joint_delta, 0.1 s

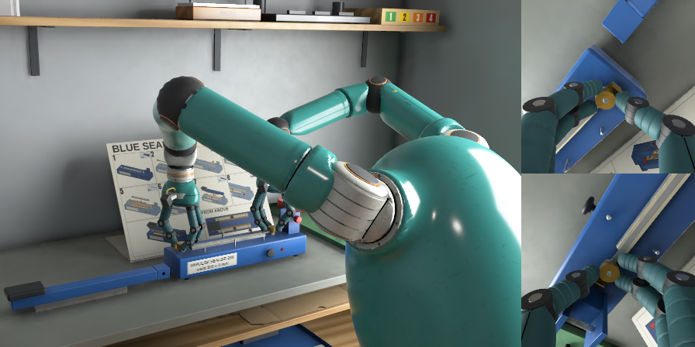R joints 123 56 -98 106 105 -72 52, 472 -101 81, 1 0 -100, 95 32 1, 16, tips 0 -17 146, 12 18 147, -12 14 147. L joints 133 48 -121 85 -56 63 66, 554 133 79, 0 0 -100, 95 32 0, 14, tips 0 15 146, 12 -14 147, -12 -18 147. Torso joints 431. Base. Camera -426 1056 578, 61 -75 -24, -77 -64 2

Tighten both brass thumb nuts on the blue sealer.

R500500500501500500500484t500527485i500476490m500478489 L500500500501500500500488t500489495i500508496m500510497
